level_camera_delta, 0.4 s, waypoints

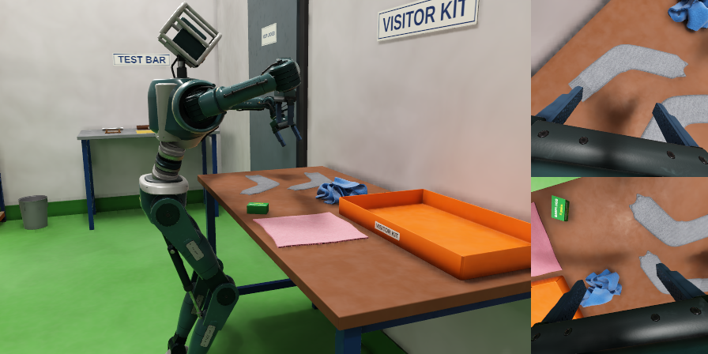R 73 131 1732, 0 100 0, -33 0 94, 110. L 120 254 2094, 46 85 -27, -67 13 -74, 110. Base. Camera 434, 0 20 98, 100 1 0

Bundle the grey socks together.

R500500500 L477514569547513513500 B500500500
